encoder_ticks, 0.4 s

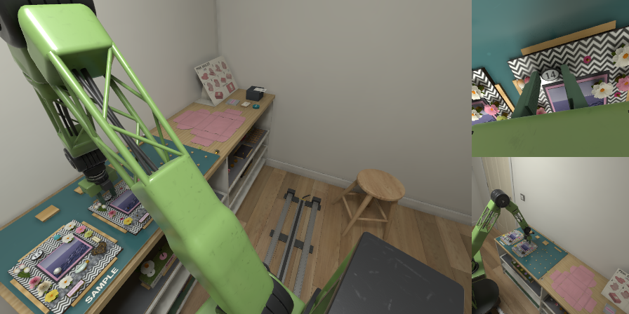R joints -7 33 123 4 16 167, 734 85 26, 13 3 -99, 27 -96 0, 38. Torso joints 538. Base. Camera -2 131 671, 52 -58 -63, -74 -67 0
1971,2429,3447,2093,2226,3952,38,538,0,0,2048

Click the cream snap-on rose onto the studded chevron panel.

1978,2407,3419,2095,2273,3856,46,538,0,0,2048
